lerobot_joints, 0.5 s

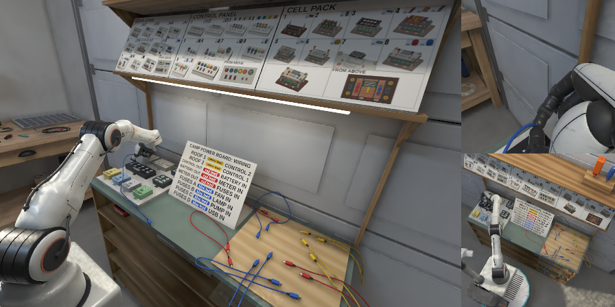R joints -30 54 61 -110 -45 159, 678 568 75, -34 49 -80, 82 58 1, 0, tips 26 56 154, 27 75 156, 9 64 89, -15 61 79, -31 59 72. Torso joints 488. Base. Camera 11 -547 662, 78 48 -40, 55 -83 6
{"j1.pos": -30.0, "j2.pos": 54.3, "j3.pos": 61.2, "j4.pos": -109.7, "j5.pos": -44.9, "j6.pos": 159.4, "grip.pos": 0, "thumb_x.pos": 26.3, "thumb_y.pos": 56.1, "thumb_z.pos": 154.1, "index_x.pos": 27.3, "index_y.pos": 74.6, "index_z.pos": 156.3, "middle_x.pos": 9.4, "middle_y.pos": 64.4, "middle_z.pos": 89.1, "ring_x.pos": -14.6, "ring_y.pos": 60.9, "ring_z.pos": 79.3, "little_x.pos": -31.3, "little_y.pos": 59.5, "little_z.pos": 71.9, "t1.pos": 488.4, "forward.pos": 0.0, "left.pos": 0.0, "turn_left.pos": 0.0}

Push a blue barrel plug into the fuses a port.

{"j1.pos": -29.3, "j2.pos": 53.3, "j3.pos": 62.1, "j4.pos": -110.0, "j5.pos": -44.8, "j6.pos": 159.6, "grip.pos": 8, "thumb_x.pos": 24.1, "thumb_y.pos": 44.1, "thumb_z.pos": 154.6, "index_x.pos": 24.3, "index_y.pos": 89.9, "index_z.pos": 156.4, "middle_x.pos": 9.1, "middle_y.pos": 63.2, "middle_z.pos": 102.8, "ring_x.pos": -14.4, "ring_y.pos": 57.2, "ring_z.pos": 93.3, "little_x.pos": -30.1, "little_y.pos": 56.4, "little_z.pos": 81.3, "t1.pos": 488.6, "forward.pos": -0.1, "left.pos": -0.2, "turn_left.pos": 0.0}
